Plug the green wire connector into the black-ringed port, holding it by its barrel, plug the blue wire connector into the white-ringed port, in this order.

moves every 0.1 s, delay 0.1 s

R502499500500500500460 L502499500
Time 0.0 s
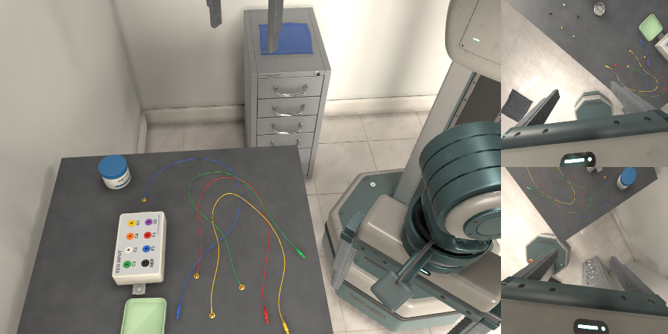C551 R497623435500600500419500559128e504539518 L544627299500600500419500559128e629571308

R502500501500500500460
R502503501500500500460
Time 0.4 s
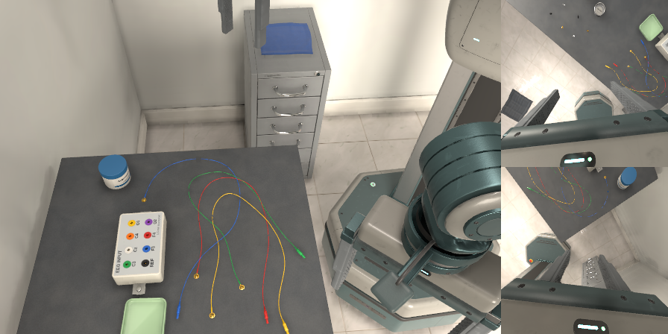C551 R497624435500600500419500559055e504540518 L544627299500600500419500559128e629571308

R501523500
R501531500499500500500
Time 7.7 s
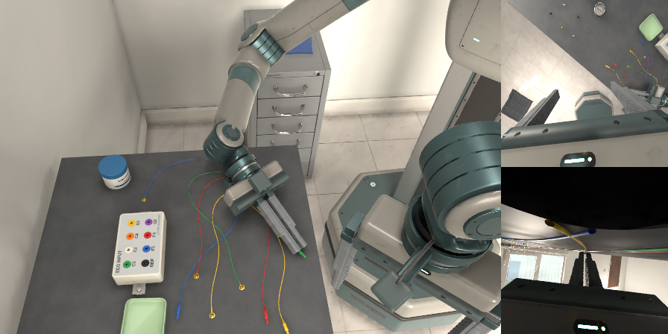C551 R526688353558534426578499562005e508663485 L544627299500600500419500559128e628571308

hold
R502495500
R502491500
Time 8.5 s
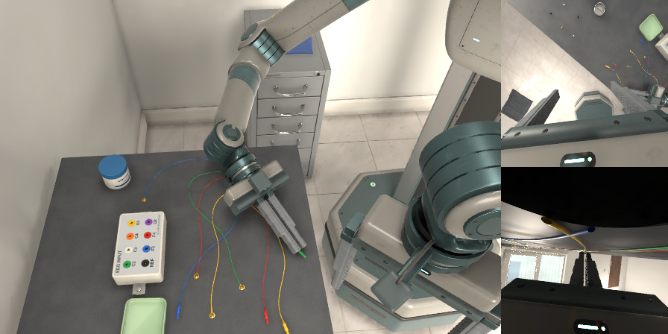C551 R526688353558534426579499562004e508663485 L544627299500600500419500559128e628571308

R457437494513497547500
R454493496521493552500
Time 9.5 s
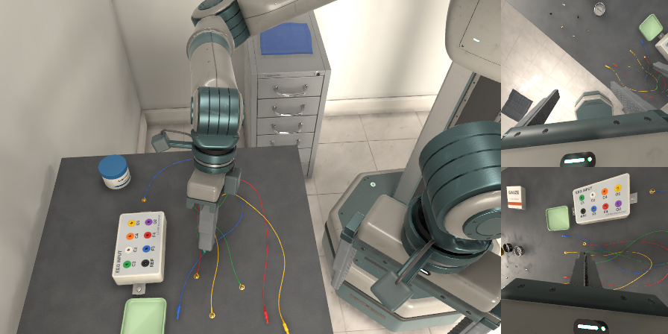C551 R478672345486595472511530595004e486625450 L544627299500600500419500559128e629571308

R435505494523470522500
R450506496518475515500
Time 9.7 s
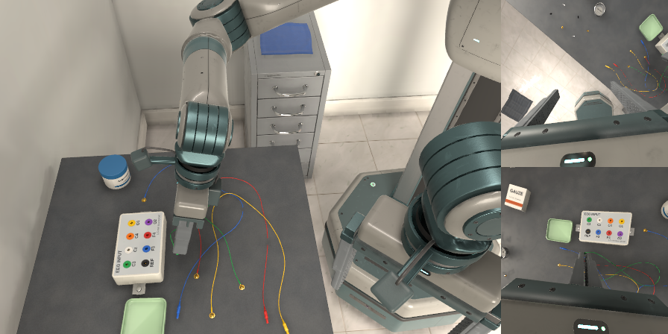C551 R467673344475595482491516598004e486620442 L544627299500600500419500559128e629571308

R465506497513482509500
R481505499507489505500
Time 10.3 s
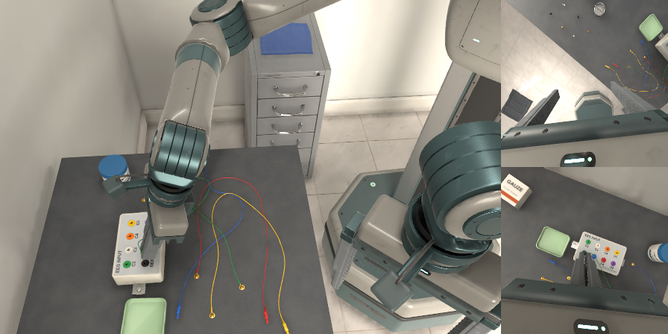C551 R455674343467594490470500595004e487616435 L544627299500600500419500559128e629571308

hold
hold
hold
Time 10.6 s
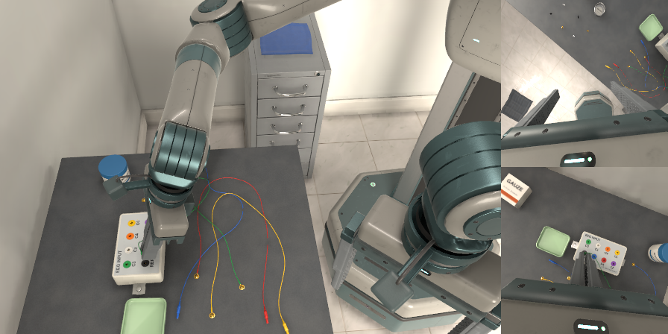C551 R455675343467594490470500595004e487616435 L544627299500600500419500559128e629571308

hold
R501500501
R501501500
R500502500
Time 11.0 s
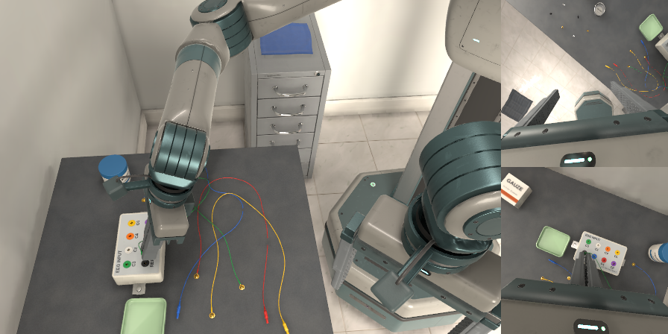C551 R455675343467594490470500595004e487616435 L544627299500600500419500559128e629571308

R500504500
R501505500e501499496
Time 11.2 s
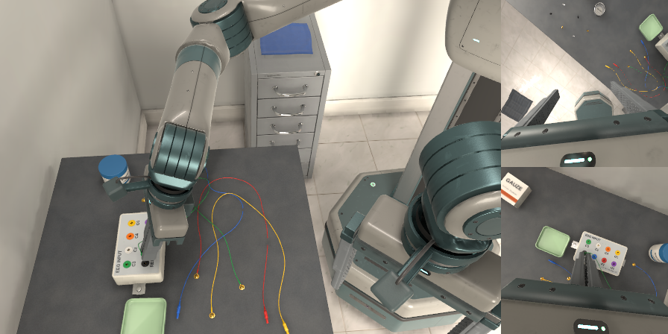C551 R454675343467594490470500595004e488616434 L544627299500600500419500559128e629571308

R502506500e501499496
R502505501e501500496
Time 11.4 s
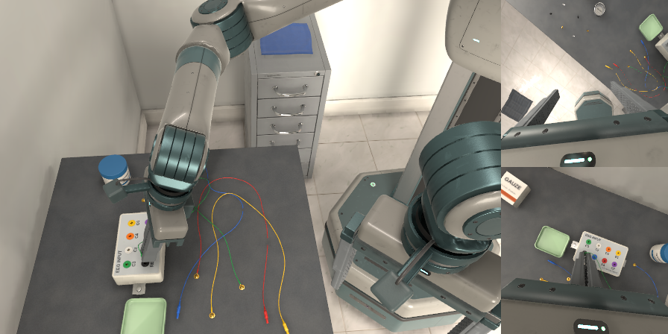C551 R454677343467594490470500595004e488617434 L544627299500600500419500559128e629571308

R501505501e502503496
R501505501
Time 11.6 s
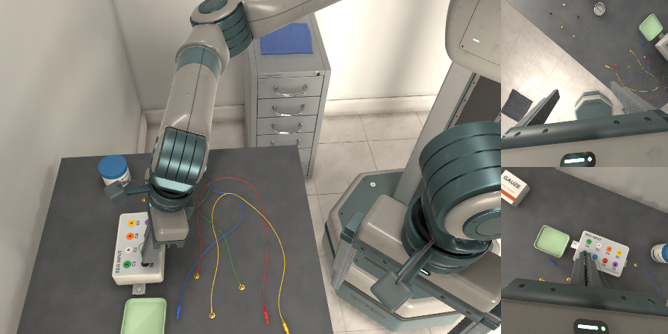C551 R454678342467594490470500595004e488616434 L544627299500600500419500559128e629571308

R501506500
R502506500
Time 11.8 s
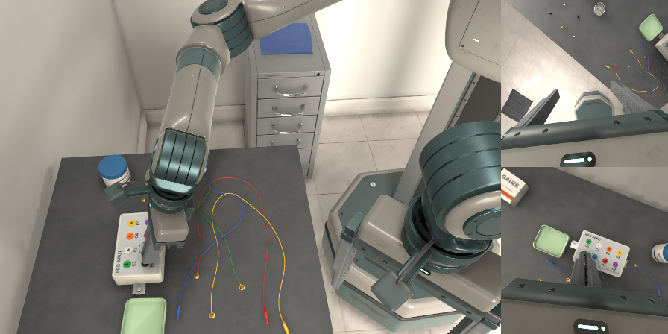C551 R454679343467594489470500595004e488617435 L544627299500600500419500559128e629571308

R502507501
R502508501
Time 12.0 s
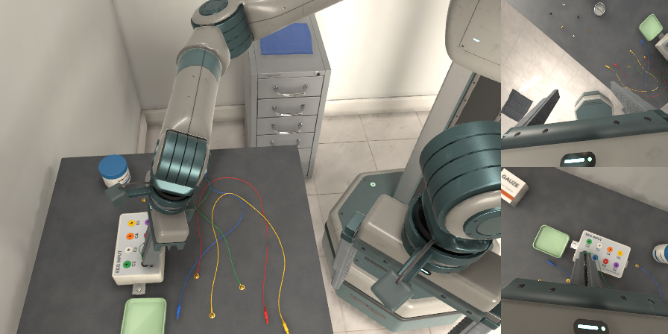C551 R454679342467594489470500595004e488617435 L544627299500600500419500559128e629571308

R502509501
R502511501
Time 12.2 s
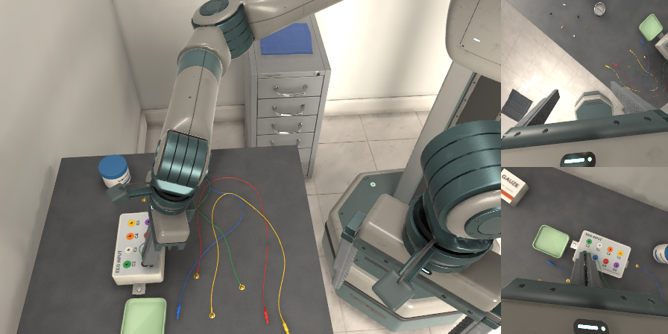C551 R454679342467594489470500595004e488618435 L544627299500600500419500559128e629571308

R502512501
R502513501
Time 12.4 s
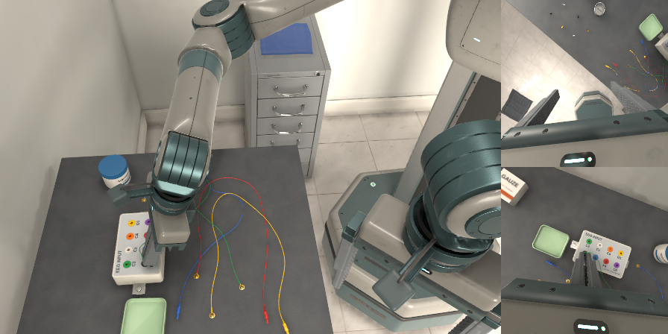C551 R454680342466594489470500595004e488618435 L545627299500600500419500559128e629571308

R502511501
R501499501
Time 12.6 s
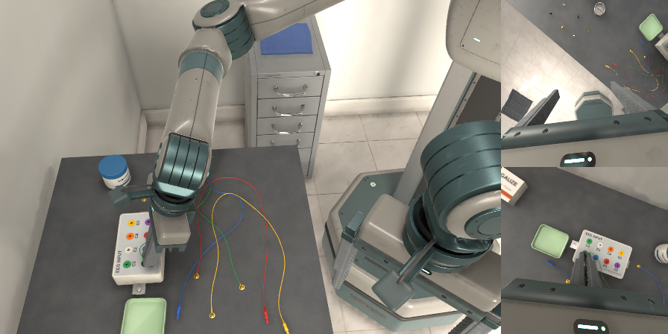C551 R454681342466593489470500595004e488618435 L544627299500600500419500559128e628571308

hold
R501499501501500499500
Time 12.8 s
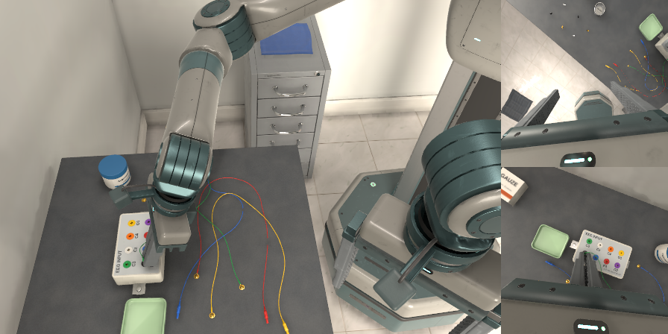C551 R454681342466593489470500595004e488619435 L545627299500600500419500559128e628571308

hold
hold
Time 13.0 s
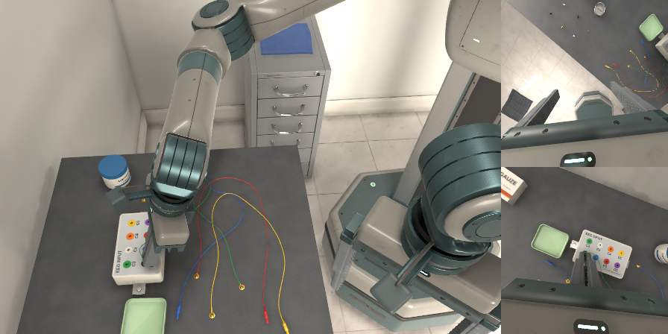C551 R454681342467594490470500595004e488618434 L544628299500600500419500559128e628571308

hold
R502499501
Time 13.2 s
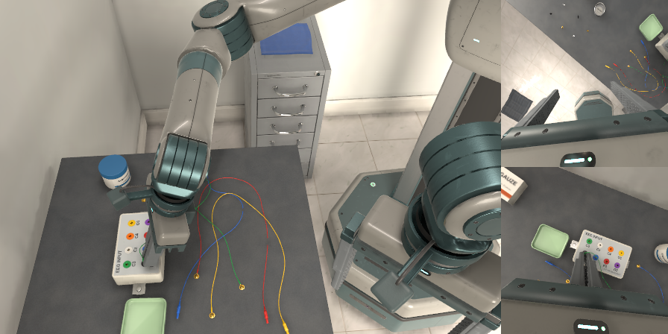C551 R454681342467594489470500595004e488618434 L544627299500600500419500559128e629571308

R502498501
hold
R502497501
R502497501501500499500
hold
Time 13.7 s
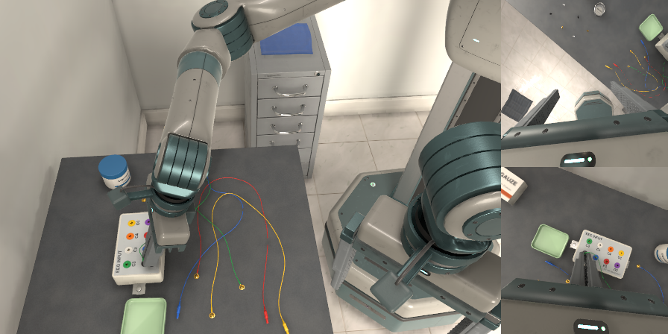C551 R454681342467594489470500595004e488618435 L544627299500600500419500559128e629571308

hold
R502497501500500500500
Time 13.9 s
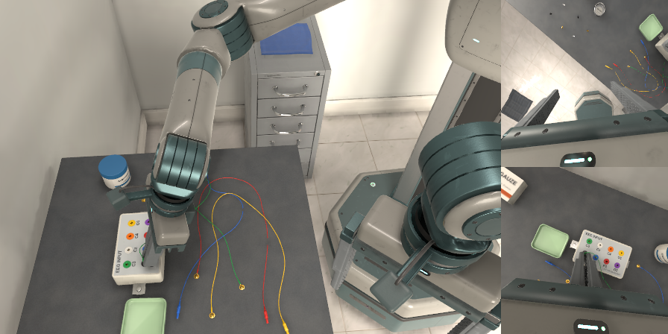C551 R454681342467594490470500595004e488618434 L544627299500600500419500559128e629571308

hold
hold
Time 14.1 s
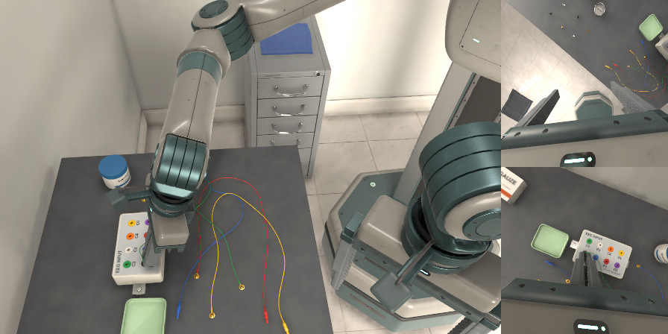C551 R454681342467594490470500595004e488618434 L544627299500600500419500559128e629571308

hold
R502497501500500500512
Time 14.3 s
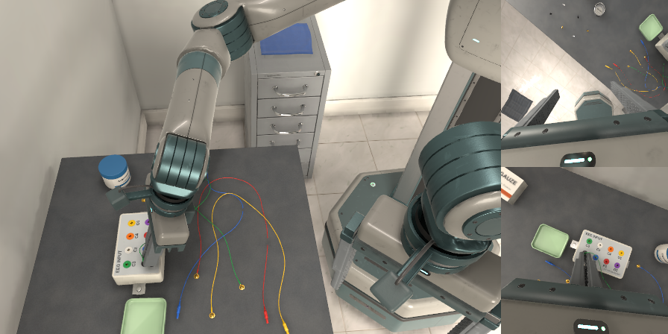C551 R454681342467594489470500595004e488618435 L544627299500600500419500559128e629571308

hold
R502498500
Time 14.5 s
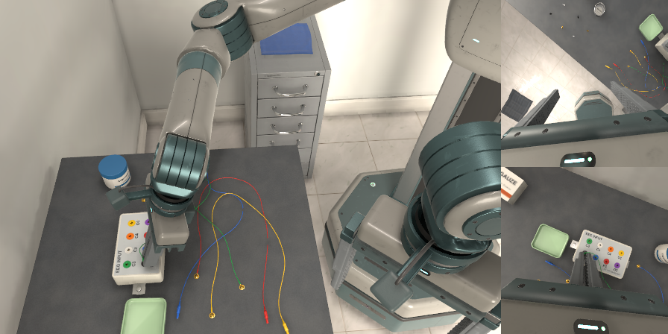C551 R454681343467594490470500595016e488618435 L544627299500600500419500559128e629571308

hold
hold
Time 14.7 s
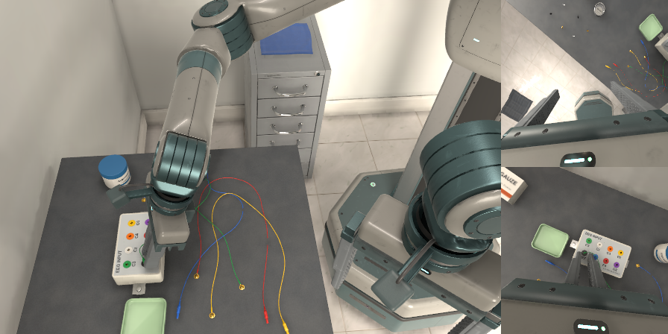C551 R454680343467594489470500595016e488618435 L544627299500600500419500559128e629571308

hold
hold
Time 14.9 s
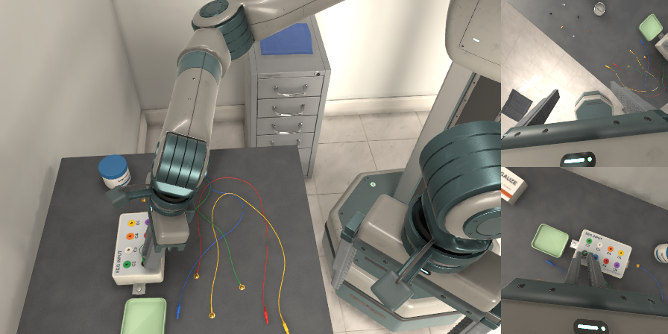C551 R454681343467594489470500595016e488618435 L544627299500600500419500559128e629571308

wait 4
R502498500
hold
hold
R501495500
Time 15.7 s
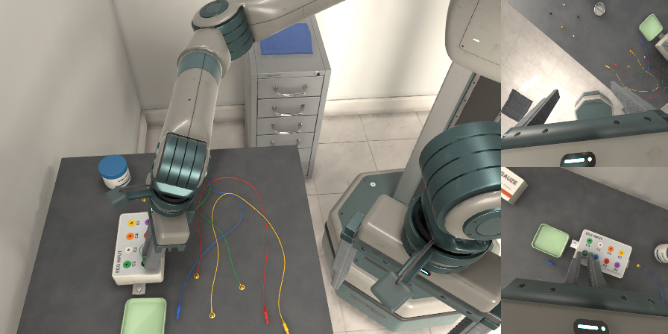C551 R454681342467594490470500595016e488618434 L544627299500600500419500559128e629571308

R501491500
R501483500
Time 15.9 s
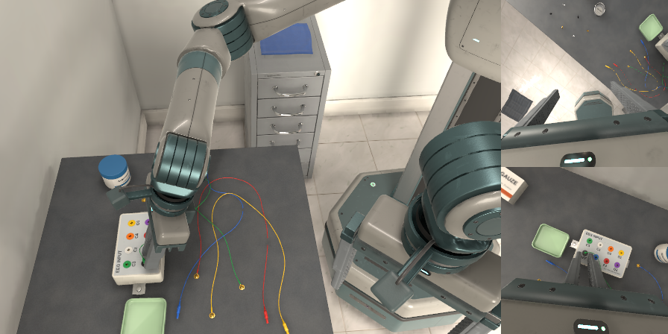C551 R454680342467594490470500595016e488618434 L544627299500600500419500559128e629571308

R502476501
R502472500501498501500
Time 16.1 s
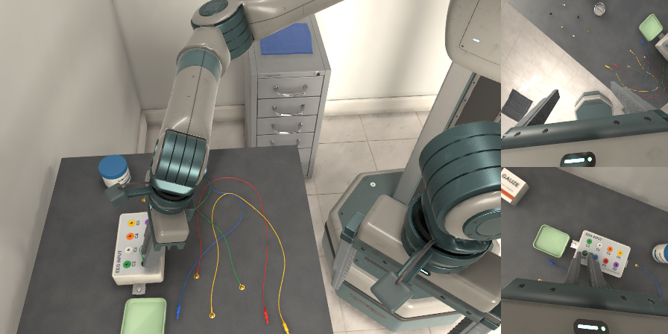C551 R454678342467594490470500595016e488617434 L544627299500600500419500559128e629571308

R502472500502495501500
R502478499503489502500
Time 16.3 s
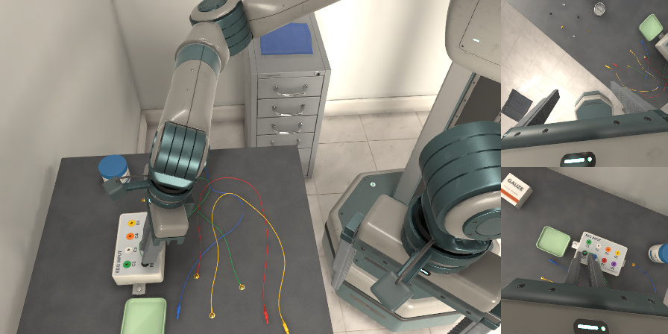C551 R455674342467594490469500595016e487616434 L544627299500600500419500559128e629571308

R503485498504484502500
R504492496506476503500
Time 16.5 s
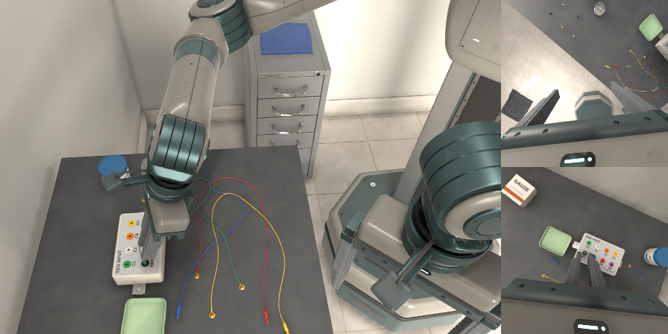C551 R455670342467594489464498593016e487614434 L544627299500600500419500559128e629571308

R506496495507470504500e498491499
R507498494509462506500
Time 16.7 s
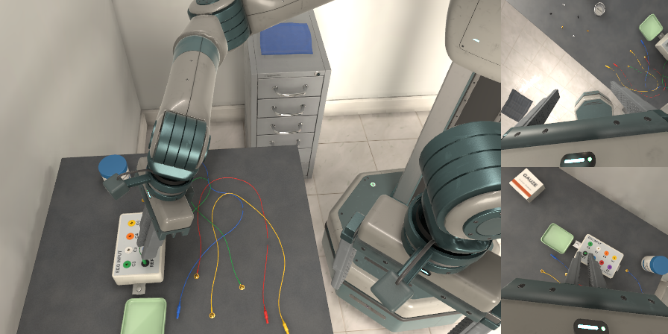C551 R455669341467594488452495588016e487613435 L544627299500600500419500559128e629571308

R508498493510456508500
R509498492511450511500
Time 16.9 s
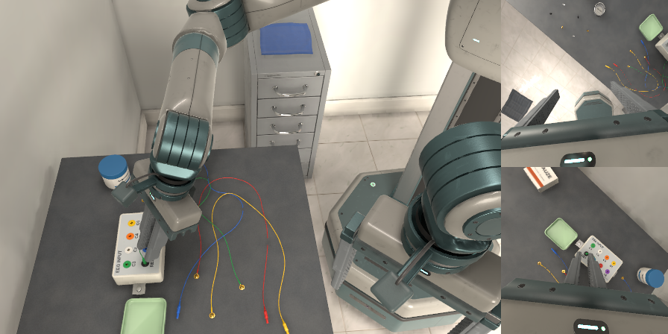C551 R456669341467593486436489576016e486611435 L544627299500600500419500559128e629571308

R510498491511446512500
R510499491511444514500
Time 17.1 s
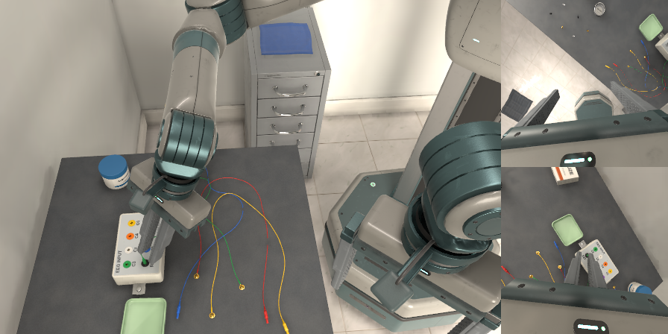C551 R457669339466593483423483561016e485610436 L544627299500600500419500559128e629571308

R510498490511443516500
R510499490511443518500e496494512
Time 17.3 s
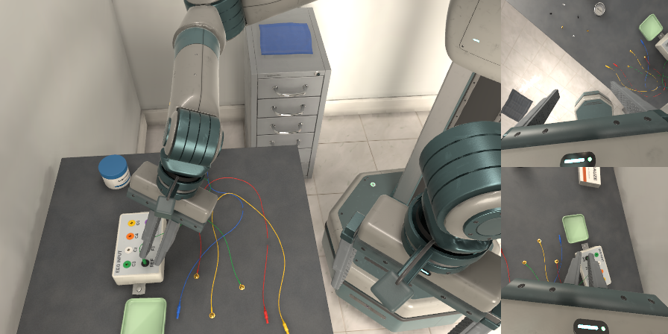C551 R458669338465591477408472527016e485609438 L544627299500600500419500559128e629571308

R510498490510443520500e495492513
R509498491509443522500e495493514
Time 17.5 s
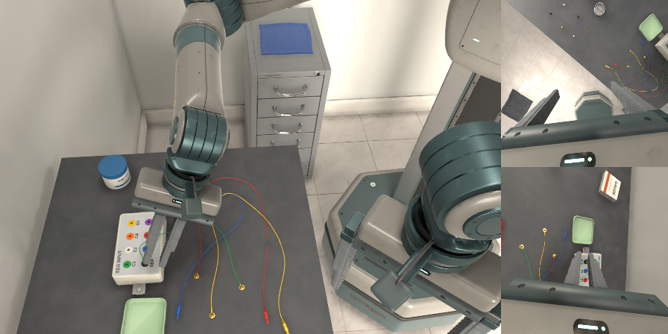C551 R460669336465589471408462496016e484609440 L544627299500600500419500559128e629571308

R510498490509443524500e495494517
R510499491508445527500e495495518
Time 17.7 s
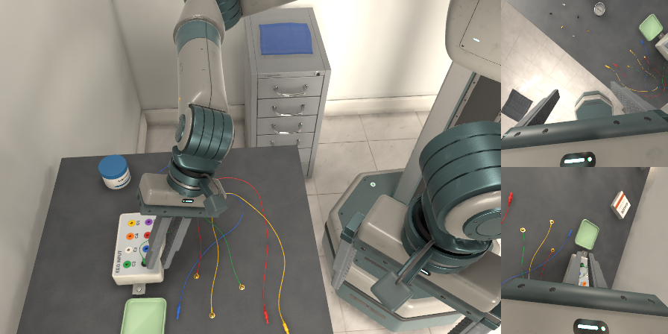C551 R461669334464586465418453467016e483607443 L544627299500600500419500559128e629571308

R511499490507445529500
R510499491506447532500
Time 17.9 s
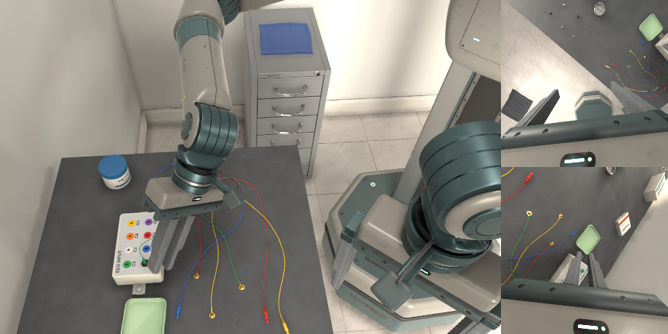C551 R462669333464583457439444443016e482606446 L544627299500600500419500559128e629571308

R510498490505448534500
R510499491505449537500
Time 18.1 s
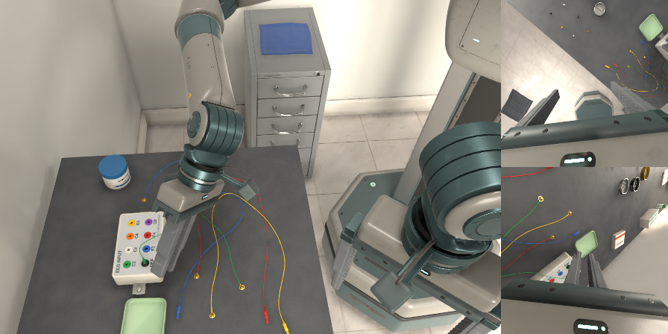C551 R464669331463578449468438428016e481605449 L544627299500600500419500559128e629571308

R511500491504451539500
R510504491503453542500
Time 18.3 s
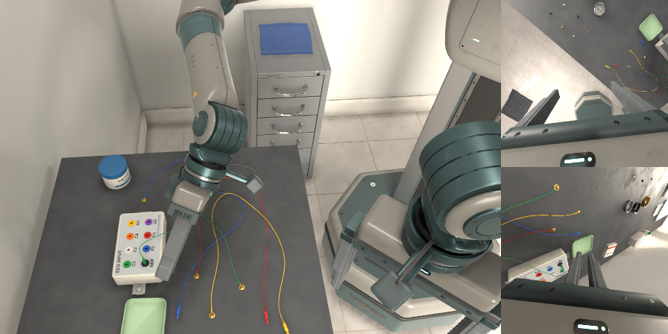C551 R465669330463572441502437422016e481605452 L544627299500600500419500559128e629571308

R510507491502455544500
R510511491501458546500
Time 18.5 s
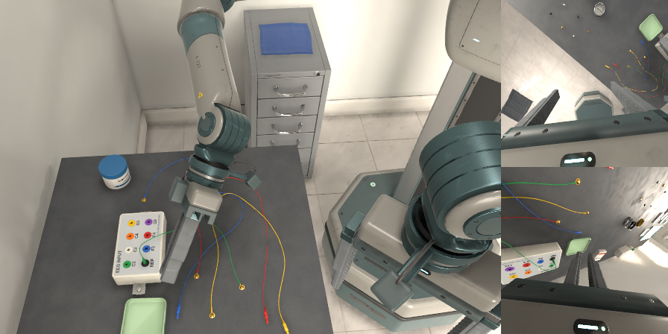C551 R466670328464565433535443426016e480605455 L544627299500600500419500559128e629571308

R510514492500462546500
R510519492499468542500
